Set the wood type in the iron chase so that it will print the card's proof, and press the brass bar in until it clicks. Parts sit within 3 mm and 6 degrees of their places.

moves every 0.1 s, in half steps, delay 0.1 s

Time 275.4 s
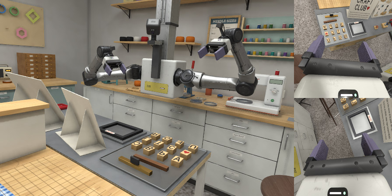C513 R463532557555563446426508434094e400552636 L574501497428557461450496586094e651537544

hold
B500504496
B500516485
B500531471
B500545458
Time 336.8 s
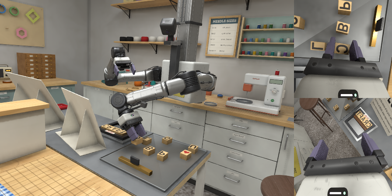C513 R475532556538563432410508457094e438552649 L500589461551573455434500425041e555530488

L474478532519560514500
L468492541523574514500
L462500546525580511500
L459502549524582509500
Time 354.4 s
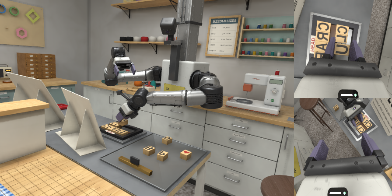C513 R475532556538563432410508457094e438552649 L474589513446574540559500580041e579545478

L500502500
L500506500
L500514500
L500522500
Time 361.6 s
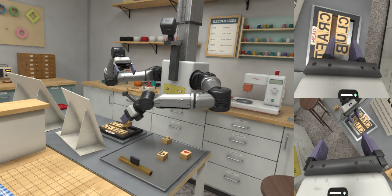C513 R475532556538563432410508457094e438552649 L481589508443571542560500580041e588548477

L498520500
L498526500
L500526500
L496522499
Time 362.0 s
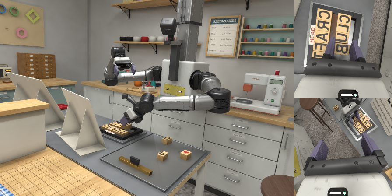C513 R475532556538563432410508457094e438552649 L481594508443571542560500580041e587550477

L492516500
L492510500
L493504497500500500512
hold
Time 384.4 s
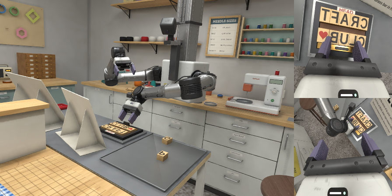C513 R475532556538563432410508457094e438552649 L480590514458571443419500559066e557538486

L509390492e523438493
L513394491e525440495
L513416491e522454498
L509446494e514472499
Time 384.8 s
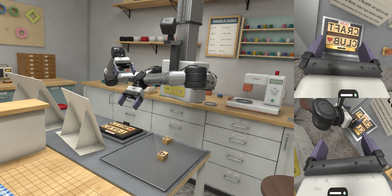C513 R475532556538563432410508457094e438552649 L482567512458571443419500559094e562524485

L504472497e508486498
L502492498e504496499
Le502498500
L500500500
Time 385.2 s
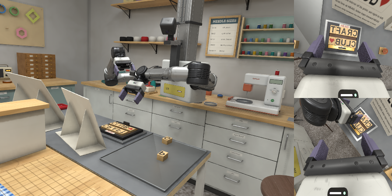C513 R475532556538563432410508457094e438552649 L483563512458571443419500559094e563522485

hold
hold
hold
hold
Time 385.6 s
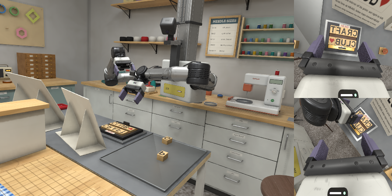C513 R475532556538563432410508457094e438552649 L482563512458571443419500559094e563522485

hold
hold
hold
hold
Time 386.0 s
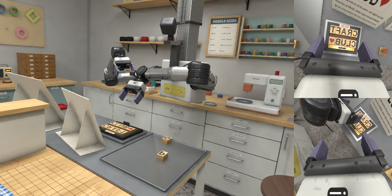C513 R475532556538563432410508457094e438552649 L483563512458571443419500559094e563522485

done
